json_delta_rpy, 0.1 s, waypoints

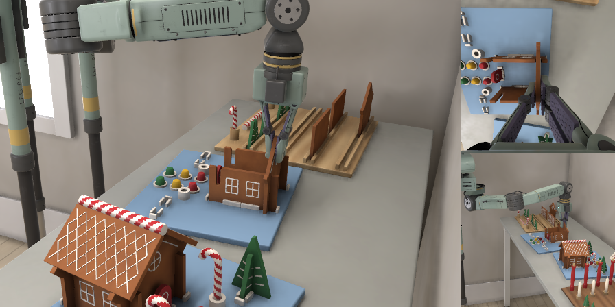R 763 -200 112, 0 -1 -100, 99 11 0, 7. Base. Camera 1005 -1017 474, -34 85 -40, 92 39 3

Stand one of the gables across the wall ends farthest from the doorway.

{"arm": {"position": {"x": 0.0, "y": 0.0, "z": 0.4}, "rotation": {"roll": 0.4, "pitch": -0.2, "yaw": -0.5}, "grip": 0.12}, "base": {"forward": -0.1, "left": 0.4, "turn_left": 0.0}}
